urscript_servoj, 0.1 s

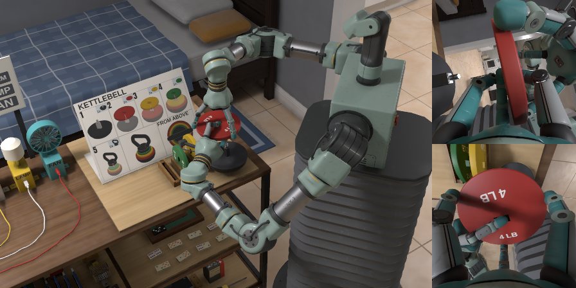R joints 89 10 -78 91 -137 128 8, 488 12 1047, 0 0 -100, -90 -44 0, 142, tips 0 -85 145, 68 39 147, -69 40 147. L joints 31 27 -32 91 -70 72 -77, 483 15 1035, -2 -99 14, 35 13 93, 7, tips 0 12 143, -6 -11 143, 11 0 135. Torso joints 404. Base. Camera -58 1368 2202, 29 -70 -65, -94 -35 -4
servoj([1.5529, 0.1754, -1.3563, 1.5848, -2.3928, 2.2328, 0.1461]) # right
rq_move(0) # right
set_thumb([0.000, -0.085, 0.145]) # right
set_index([0.068, 0.039, 0.147]) # right
set_middle([-0.069, 0.040, 0.147]) # right
servoj([0.5436, 0.4664, -0.5500, 1.5918, -1.2276, 1.2490, -1.3473]) # left
rq_move(242) # left
set_thumb([0.000, 0.012, 0.143]) # left
set_index([-0.006, -0.011, 0.143]) # left
set_middle([0.011, 0.000, 0.135]) # left
set_torso([0.404])
set_base([0.000, 0.000, 0.0000])

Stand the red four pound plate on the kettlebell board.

servoj([1.5521, 0.1753, -1.3565, 1.5853, -2.3926, 2.2334, 0.1473]) # right
rq_move(20) # right
set_thumb([0.000, -0.049, 0.151]) # right
set_index([0.019, 0.010, 0.149]) # right
set_middle([-0.021, 0.012, 0.149]) # right
servoj([0.5436, 0.4677, -0.5493, 1.5946, -1.2254, 1.2492, -1.3531]) # left
set_index([-0.006, -0.012, 0.143]) # left
set_base([0.000, 0.000, -0.0003])
